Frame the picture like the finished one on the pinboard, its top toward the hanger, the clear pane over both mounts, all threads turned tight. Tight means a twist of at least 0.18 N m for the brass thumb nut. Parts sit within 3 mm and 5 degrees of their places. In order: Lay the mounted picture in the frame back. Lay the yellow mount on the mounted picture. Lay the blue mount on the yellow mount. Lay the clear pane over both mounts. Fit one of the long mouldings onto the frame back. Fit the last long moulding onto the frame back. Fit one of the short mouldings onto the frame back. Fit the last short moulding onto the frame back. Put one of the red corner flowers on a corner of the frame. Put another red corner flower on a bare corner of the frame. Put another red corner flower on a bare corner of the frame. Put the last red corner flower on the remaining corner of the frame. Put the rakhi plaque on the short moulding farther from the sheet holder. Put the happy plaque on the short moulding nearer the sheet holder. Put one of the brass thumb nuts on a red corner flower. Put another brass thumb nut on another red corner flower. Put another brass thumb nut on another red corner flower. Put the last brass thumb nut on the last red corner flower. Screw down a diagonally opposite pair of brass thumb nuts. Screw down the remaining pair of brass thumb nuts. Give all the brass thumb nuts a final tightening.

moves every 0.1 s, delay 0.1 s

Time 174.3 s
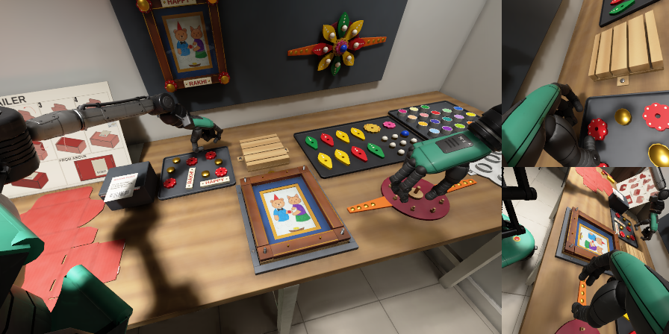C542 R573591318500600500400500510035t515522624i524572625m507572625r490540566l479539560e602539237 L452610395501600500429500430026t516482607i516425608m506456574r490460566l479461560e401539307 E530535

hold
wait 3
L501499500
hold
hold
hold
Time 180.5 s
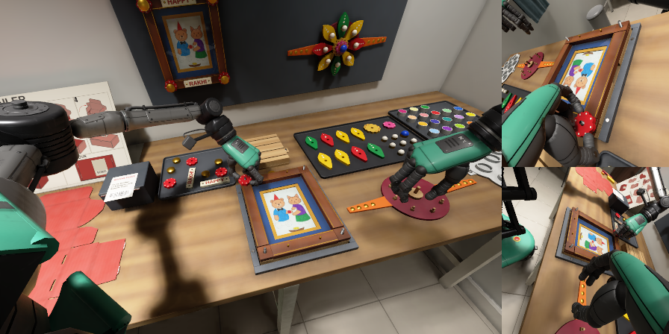C542 R573591318500600500400500510035t515522624i524572625m507572625r490540566l479539560e602538237 L484614355499600499415500552021t516478607i517430607m506455564r490458557l478459552e411542314 E530535

hold
hold
L499501500
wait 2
Lt500499500i500502500
Lt500501500i500501500
Li500499500
Lt500502500i500498500
Lt500502500i500497500
Lt499503500i499497500
Lt499505501i499493501m500501504r500500502l500501502
Lt500504500i499492501m500501507r500500504l500500503
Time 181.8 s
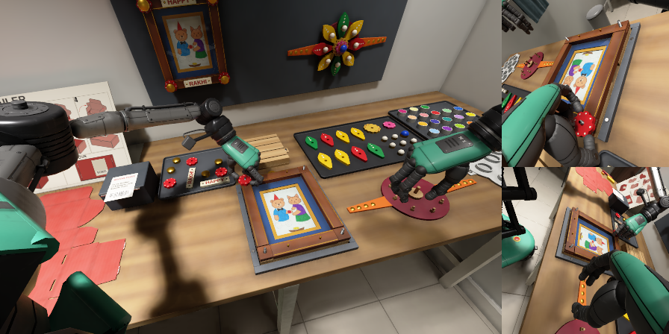C542 R573591318500600500400500510035t515522624i524572625m507572625r490540566l479539560e602538237 L483614355499600499415500552025t516481607i517427607m506455564r490458557l478459552e411542313 E530535

Lt500502500i499492501m500501507r500501503l500500504
Li499497501m500500505r501503504l500500503
Li500501500m500500503r500502504
Lm500500502r500501503l501502503
L500493499i500502500r500499503
